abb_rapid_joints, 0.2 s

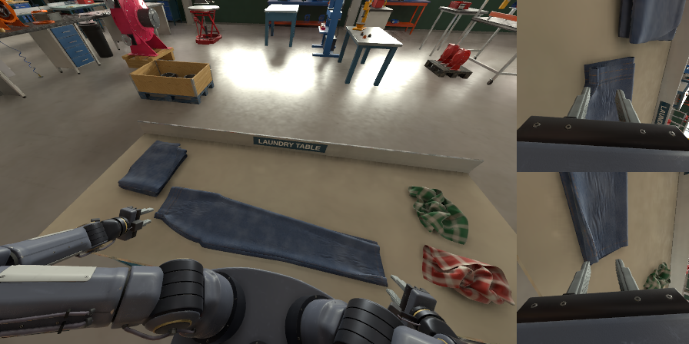R joints 122 28 40 142 -81 -26 -96, 227 -407 900, 69 -1 -72, 72 -10 69, 40. L joints 116 35 50 114 41 19 -38, 291 543 907, 69 -1 -72, 72 -10 69, 41. Torso joints 571. Base. Head 11 49. Camera 47 16 1582, 65 13 -75, 20 -98 0
T_ROB_R: MoveAbsJ [122.0,27.7,39.8,142.1,-81.2,-26.3,-95.7], vmax, fine, tool0;
T_ROB_R: g_MoveTo 40.1;
T_ROB_L: MoveAbsJ [116.2,35.4,50.2,113.7,40.6,19.4,-38.5], vmax, fine, tool0;
T_ROB_L: g_MoveTo 40.7;
Set_torso [570.8];
Set_base [0.0,0.0,0.0];
Set_head [11.4,48.7];

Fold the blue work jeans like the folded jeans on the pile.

T_ROB_R: MoveAbsJ [114.5,17.3,40.3,142.5,-82.3,-19.9,-78.0], vmax, fine, tool0;
T_ROB_R: g_MoveTo 42.1;
T_ROB_L: MoveAbsJ [105.2,25.5,39.8,113.2,34.7,21.9,-28.4], vmax, fine, tool0;
T_ROB_L: g_MoveTo 42.2;
Set_torso [571.9];
